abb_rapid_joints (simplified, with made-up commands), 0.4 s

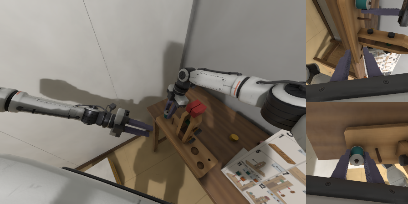R joints 88 0 -110 51 117 -70 101, 527 34 63, -14 21 -97, -83 -55 0, 35. L joints 93 65 -137 118 12 20 151, 371 103 102, 19 -88 -44, 35 -36 86, 33. Torso joints 393. Base. Head 15 47. Camera 147 21 562, 66 18 -73, 26 -97 0
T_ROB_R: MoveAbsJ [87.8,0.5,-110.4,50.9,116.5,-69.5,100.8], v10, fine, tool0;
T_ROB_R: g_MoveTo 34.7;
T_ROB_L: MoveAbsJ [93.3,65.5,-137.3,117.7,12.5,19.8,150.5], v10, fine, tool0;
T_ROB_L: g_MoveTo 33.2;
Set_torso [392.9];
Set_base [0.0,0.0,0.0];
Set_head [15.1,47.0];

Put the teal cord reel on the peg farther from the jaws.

T_ROB_R: MoveAbsJ [87.0,0.3,-110.4,50.3,116.1,-69.1,100.4], v20, fine, tool0;
T_ROB_R: g_MoveTo 49.7;
Set_head [15.0,47.0];
